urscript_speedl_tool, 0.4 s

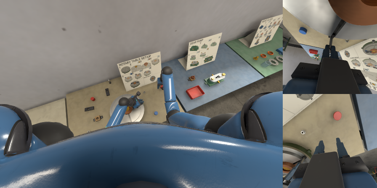R 180 762 427, 0 100 0, 100 0 5, 42. L 2 787 295, 54 77 33, -52 0 85, 8. Base. Camera 899, 0 91 42, 100 0 0

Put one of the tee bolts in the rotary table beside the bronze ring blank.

speedl(in_tool([0.000, 0.000, 0.000, 0.00, 0.00, 0.00]), a=5) # right
rq_move(141) # right
speedl(in_tool([0.016, 0.002, -0.011, 0.00, 0.00, 0.00]), a=5) # left
rq_move(254) # left
set_base([0.000, 0.000, 0.000])
